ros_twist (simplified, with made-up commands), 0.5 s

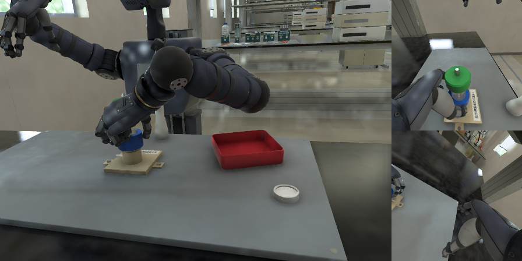R 518 -71 261, 0 0 -100, 100 0 0, 96, tips 15 -12 123, 21 106 124, 4 106 125, -13 107 122, -28 104 102. L 563 203 74, -47 -26 -84, -49 87 0, 57, tips 15 -10 124, 24 -83 126, 6 -83 126, -10 -41 65, -21 -39 60. Camera 1058 588 301, -86 -38 -35, -39 92 -6

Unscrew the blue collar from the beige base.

right_twist: {linear: {x: 0.000, y: 0.000, z: 0.000}, angular: {x: 0.00, y: 0.00, z: 0.00}}
right_gripper: {position: 0.096}
right_thumb: {thumb_x: 0.000, thumb_y: 0.000, thumb_z: 0.000}
right_index: {index_x: 0.000, index_y: 0.000, index_z: 0.000}
right_middle: {middle_x: 0.000, middle_y: 0.000, middle_z: 0.000}
right_ring: {ring_x: 0.000, ring_y: 0.000, ring_z: 0.000}
right_little: {little_x: 0.000, little_y: 0.000, little_z: 0.000}
left_twist: {linear: {x: 0.000, y: -0.001, z: 0.001}, angular: {x: -0.01, y: 0.00, z: -0.45}}
left_gripper: {position: 0.034}
left_thumb: {thumb_x: 0.004, thumb_y: -0.053, thumb_z: -0.011}
left_index: {index_x: -0.002, index_y: 0.026, index_z: -0.004}
left_middle: {middle_x: 0.001, middle_y: 0.025, middle_z: -0.007}
left_ring: {ring_x: 0.000, ring_y: 0.000, ring_z: -0.005}
left_little: {little_x: 0.000, little_y: 0.000, little_z: -0.004}
